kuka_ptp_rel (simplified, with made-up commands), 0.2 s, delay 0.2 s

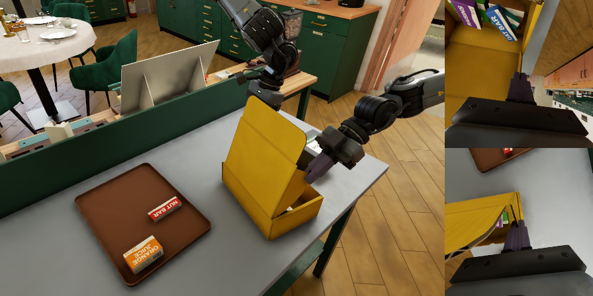R joints 49 12 -97 94 -70 -58 -16, 339 3 184, 31 0 -95, 2 -100 1, 2. L joints -33 28 -30 109 29 -21 18, 337 229 179, 80 -1 -60, 1 100 0, 2. Torso joints 774. Base. Camera 735 526 628, -38 -68 -63, -87 49 0

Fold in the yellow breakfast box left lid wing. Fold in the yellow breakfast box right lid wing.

R: PTP_REL {A1 1.71, A2 -3.09, A3 -11.50, A4 -0.71, A5 12.33, A6 -7.27, A7 0.16}
R: GRIP(4.2)
L: PTP_REL {A1 0.80, A2 -3.46, A3 -1.01, A4 -9.56, A5 3.43, A6 14.80, A7 2.19}
L: GRIP(4.2)
